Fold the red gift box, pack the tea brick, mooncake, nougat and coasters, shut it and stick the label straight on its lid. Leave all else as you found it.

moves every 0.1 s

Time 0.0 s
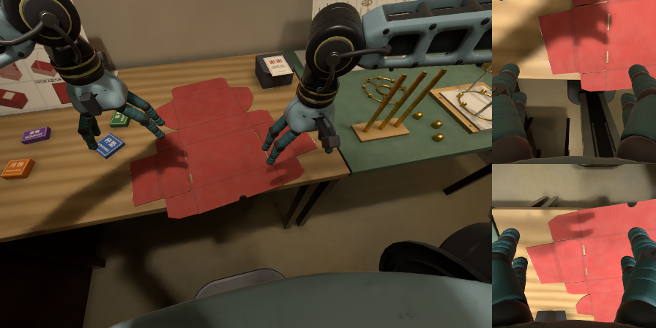C557 R532587319500600500402500478112t519434631i519566631m481566631r481434631e603518295 L441579323500600500598500522112t519566631i519434631m481434631r481566631e392535266 E487557

R500500499 L500499499
R500498499 L500498499
R500494499e499494501 L500494499e501495501
R500487499e499488501 L500488499e500488501
R500480499e499480501 L500481499e500481501
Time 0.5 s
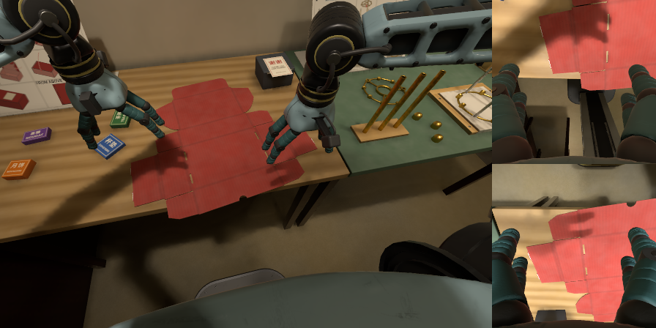C557 R532586319500600500402500478112t519434631i519566631m481566631r481434631e603518295 L441579323500600500598500522112t519566631i519434631m481434631r481566631e392535266 E487557

R500474499e499475501 L500474499e500475501
R500469499e500472500 L500468499e501471501
R500467499e500471499 L500466499e501470501
R500469499e500472500 L500468499e501472501
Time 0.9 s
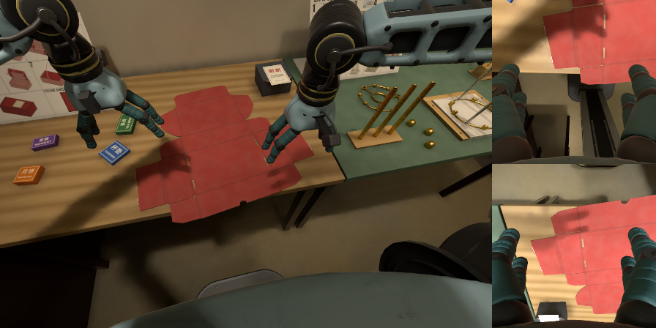C557 R532586319500600500402500478112t519434631i519566631m481566631r481434631e603518295 L441578323500600500598500522112t519566631i519434631m481434631r481566631e392534266 E487557

R500471499e499472500 L500471499e501473501
R500472499e499473500 L500473499e501474501
R500474499e499475500 L500474499e501475501
R500476499e500477501 L500477498e500477501
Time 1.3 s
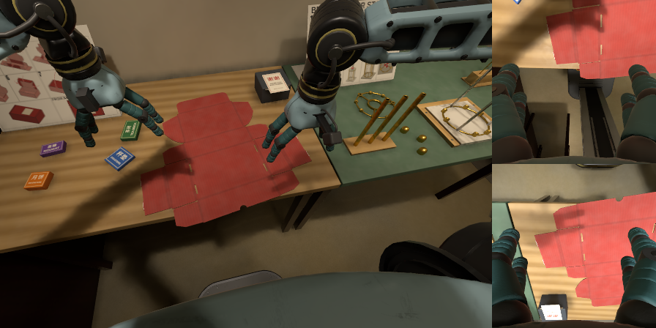C557 R532585319500600500402500478112t519434631i519566631m481566631r481434631e603517295 L441577323500600500598500522112t519566631i519434631m481434631r481566631e392534266 E487557

R500476499e500476501 L500476498e500476501
R501474499e500475501 L500475499e500475501
R500473499e500473501 L500473499e501473501
R500473498e499473501 L500473499e501473501
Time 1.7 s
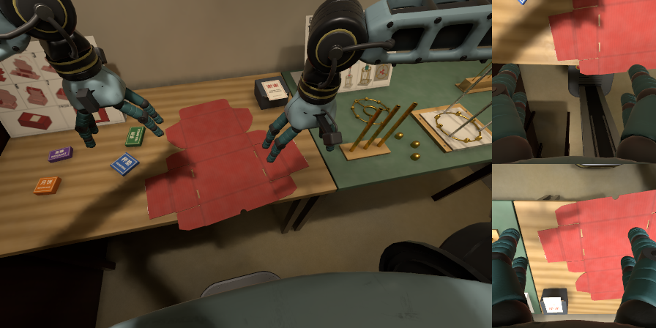C557 R532585319500600500402500478112t519434631i519566631m481566631r481434631e603518295 L441577323500600500598500522112t519566631i519434631m481434631r481566631e392534266 E487557

R500474498e499473501 L500473499e501474501
R500473499e499473501 L500473499e501474501
R500472499e499473501 L500472499e501473501
R500473499e499473501 L501473499e501473501
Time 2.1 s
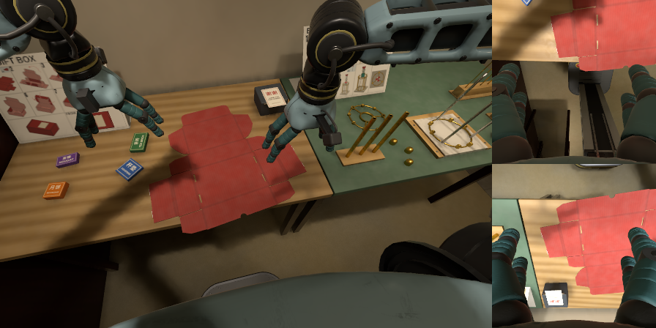C557 R532585319500600500402500478112t519434631i519566631m481566631r481434631e603518295 L441577323500600500598500522112t519566631i519434631m481434631r481566631e392534266 E487557

R500474499e499473501 L501474498e500474501
R500476499e499474501 L500476498e500475501
R500481499e499477502 L500481499e500478500
R500488499e499484502 L500488499e500485501
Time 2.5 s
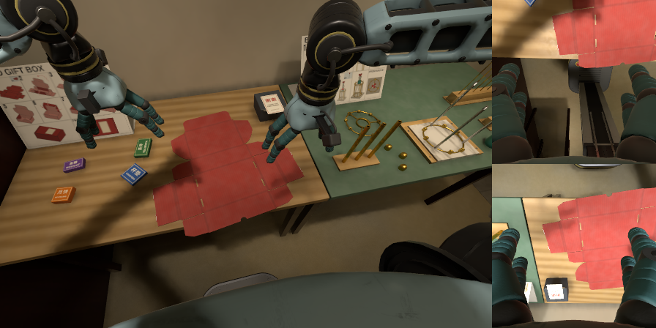C557 R532586319500600500402500478112t519434631i519566631m481566631r481434631e603518295 L441578323500600500598500522112t519566631i519434631m481434631r481566631e392535266 E487557

L500494499
hold
hold
hold
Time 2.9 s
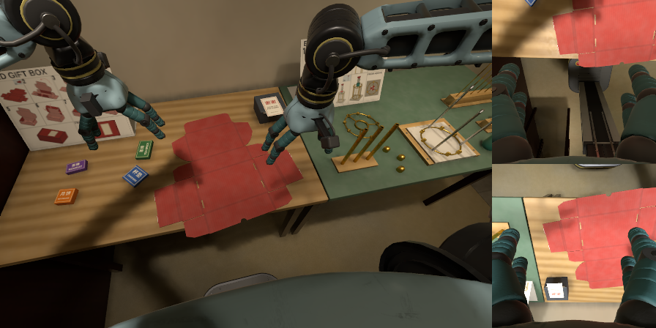C557 R532587319500600500402500478112t519434631i519566631m481566631r481434631e603518295 L441579323500600500598500522112t519566631i519434631m481434631r481566631e392535266 E487557

E509499
E533497
E565495
E592493
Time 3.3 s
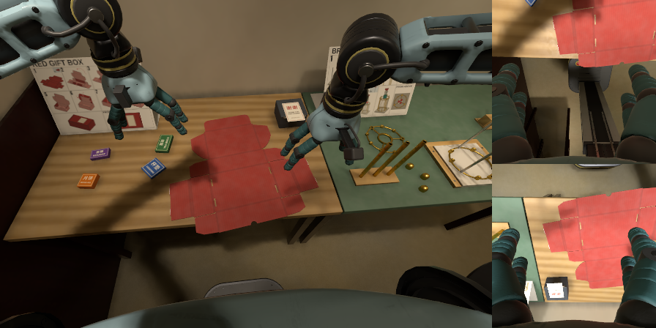C556 R546587313500600500400500495112t519434631i519566631m481566631r481434631e612518278 L457580332500600500600500505112t519566631i519434631m481434631r481566631e399535284 E497556

E603492
R500499498 E594493
E565495
hold
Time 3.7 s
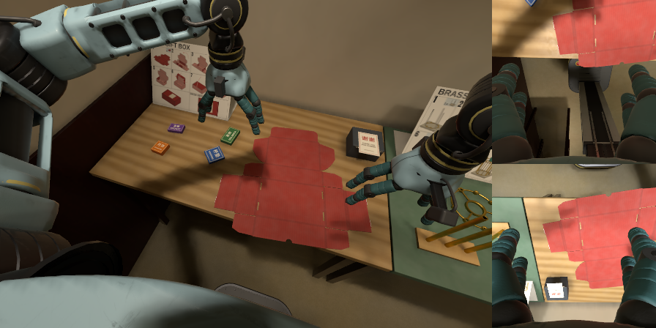C555 R572588292500600500405500532112t519434631i519566631m481566631r481434631e621519234 L497580342500600500595500468112t519566631i519434631m481434631r481566631e425536318 E518555

hold
hold
hold
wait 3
L501500498500500499500
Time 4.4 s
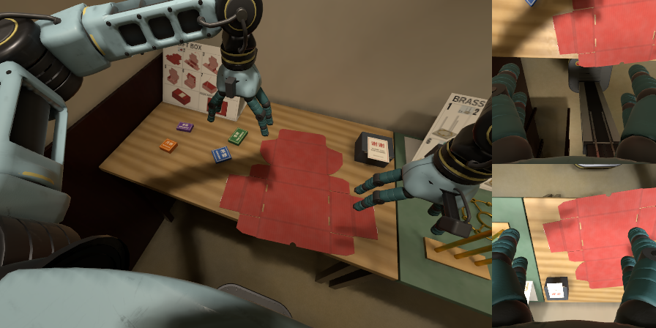C555 R574588290500600500406500534112t519434631i519566631m481566631r481434631e621519231 L500580342500600500594500466112t519566631i519434631m481434631r481566631e427536320 E520554

L506504494497500497500
L515510488493499494500e504504502
L526516480488499489500e507505503
L537521472483497484500e506507503
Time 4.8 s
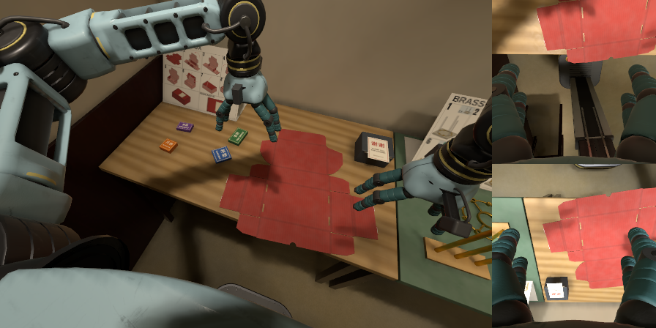C555 R574588290500600500406500534112t519434631i519566631m481566631r481434631e621519231 L506584337508599491594490467112t519566631i519434631m481434631r481566631e428537321 E520554

L548523465478494479500e508511504
L557522458472489475500e511514505
L565519456467483473500e511519505
L571514458462476471500e513522505
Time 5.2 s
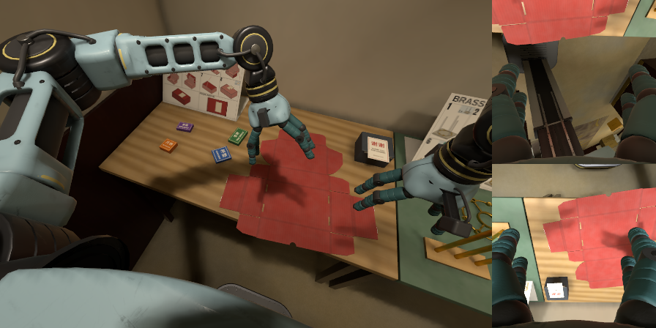C555 R574588290500600500406500534112t519434631i519566631m481566631r481434631e621519231 L526591323536586464589457488112t519566631i519434631m481434631r481566631e432541322 E520554

L574511467459467472500e513525505
L574511481456458475500e515526504
L569516501455449480500e513530502
L559529521454441486500e513530501
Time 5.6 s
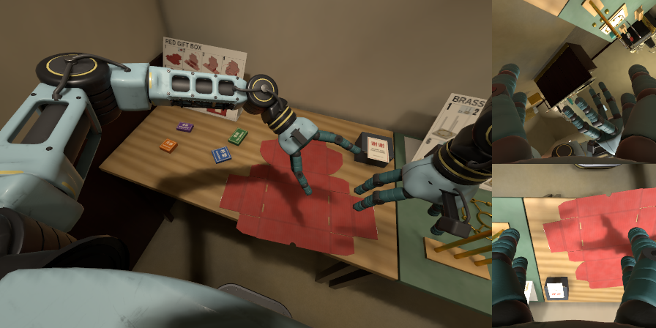C555 R574588290500600500406500534112t519434631i519566631m481566631r481434631e621519231 L552595317576549457565445553112t519566631i519434631m481434631r481566631e437549324 E520554

L550545535447433495500e516537499
L539568538435425506500
L524594532424420515500
L504605530428419519500e527554488
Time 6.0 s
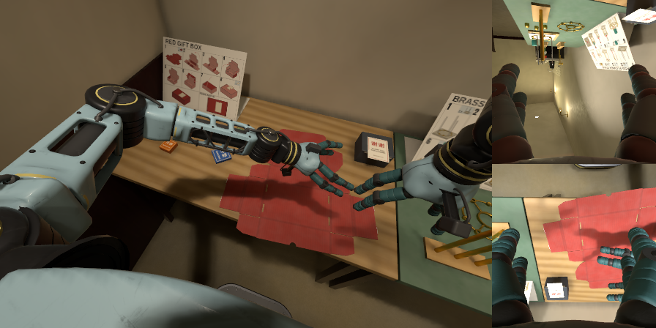C555 R574588290500600500406500534112t519434631i519566631m481566631r481434631e621519231 L566617330592539501495511599112t519566631i519434631m481434631r481566631e444562323 E520554

L483593539445424523500e522544487
L464575542461433529500e518532489
L450563531469444534500e515524490
L443555510470454537500e515519491
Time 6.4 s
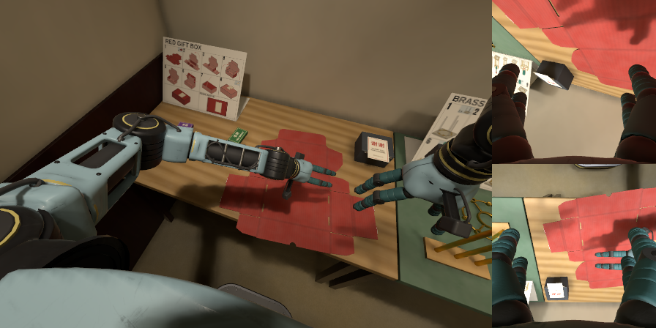C555 R574588290500600500406500534112t519434631i519566631m481566631r481434631e621519231 L554643344559573535423536553112t519566631i519434631m481434631r481566631e450574319 E520554

L442539496471465537500e514514493
L446519492474476535500e510508495
L452502491476486530500e509503498
L460493488478493525500e507501499
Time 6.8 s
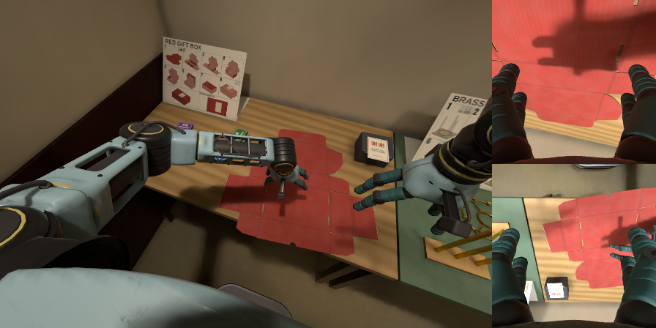C555 R574588290500600500406500534112t519434631i519566631m481566631r481434631e621519231 L536651342518596520403513522112t519566631i519434631m481434631r481566631e453578317 E520554

L468489487480497520500e507500500
L476489487483499515500e506500500
L484490489487500510500e505499500
L490493493492500506500e504500499
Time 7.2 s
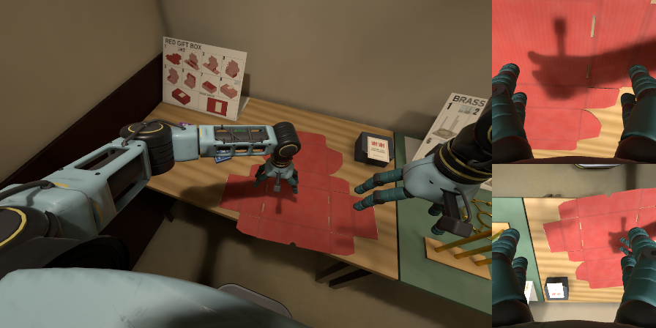C555 R574587290500600500406500534112t519434631i519566631m481566631r481434631e621519231 L528648338502600504402502519112t519566631i519434631m481434631r481566631e454578317 E520554

hold
hold
hold
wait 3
L498499498
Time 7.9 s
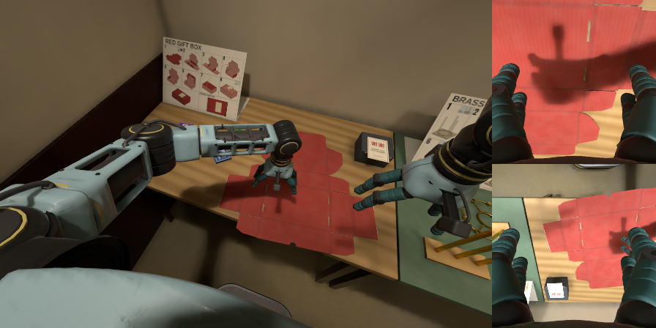C555 R574588290500600500406500534112t519434631i519566631m481566631r481434631e621519231 L527647337500600500402500519112t519566631i519434631m481434631r481566631e455578317 E520554

hold
hold
hold
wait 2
R495501499499499503500
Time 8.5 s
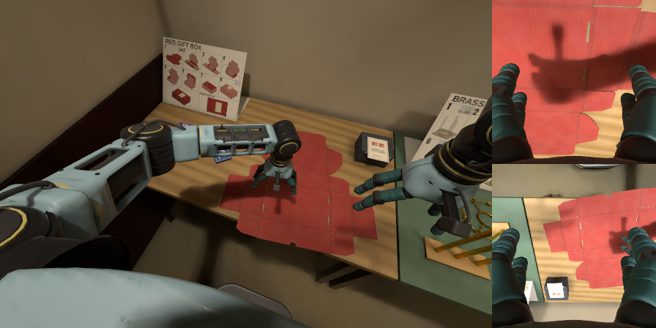C555 R574588290500600500406500534112t519434631i519566631m481566631r481434631e621519231 L527647337500600500402500519112t519566631i519434631m481434631r481566631e454578317 E520554

R487503498498497507500
R477506498497495514500e500504506
R466507498496494521500e500505507
R455506500496493528500e500507509
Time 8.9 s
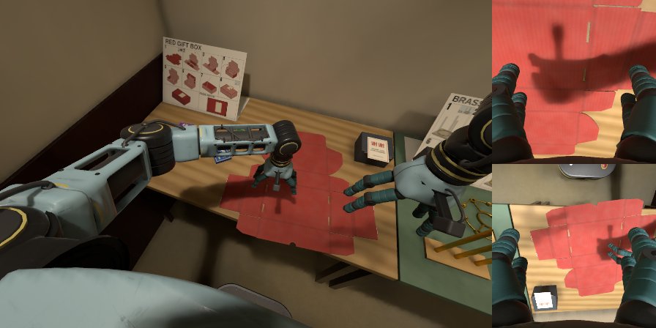C555 R567590289487599496405488530112t519434631i519566631m481566631r481434631e621520232 L527647337500600500402500519112t519566631i519434631m481434631r481566631e454578317 E520554

R446503503497494535500e501511511
R440498509499496540500e502514513
R438492519503501545500e502517514
R442486532507507547500e502520515
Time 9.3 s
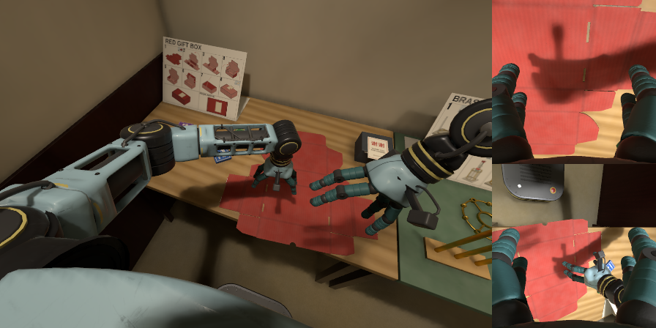C555 R547589292447585492417450526112t519434631i519566631m481566631r481434631e621524237 L527647337500600500402500519112t519566631i519434631m481434631r481566631e454578317 E520554

R451484547510516547500e502523515
R466487564513526543500e502526516
R487498579513537535500e501527516
R510517590511547523500e500531517
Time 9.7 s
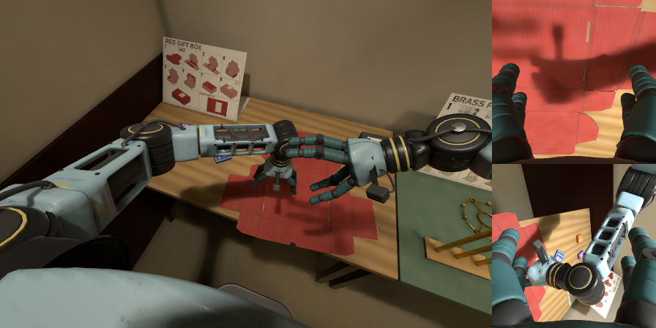C555 R533584307416552512453417530112t519434631i519566631m481566631r481434631e621531242 L527647337500600500402500519112t519566631i519434631m481434631r481566631e454578317 E520554

R533545591505554509500e497534520
R551575580496557493500
R560602557486554479500e489538527
R559615527477545467500e484540529
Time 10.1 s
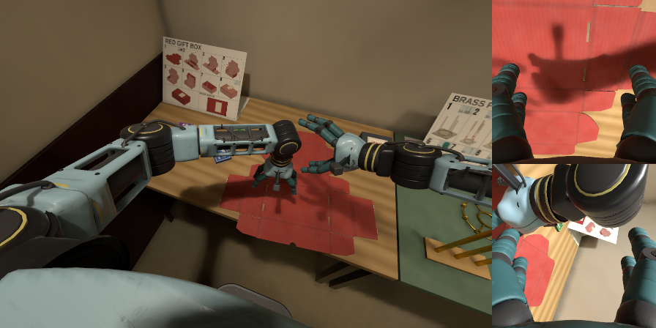C555 R547604341440547564484414548112t519434631i519566631m481566631r481434631e619542250 L527647337500600500402500519112t519566631i519434631m481434631r481566631e454578317 E520554

R551614497470531458500e482543527
R539599476466513453500e479544525
R527572469468495455500e479543520
R517546472471481461500e481539514
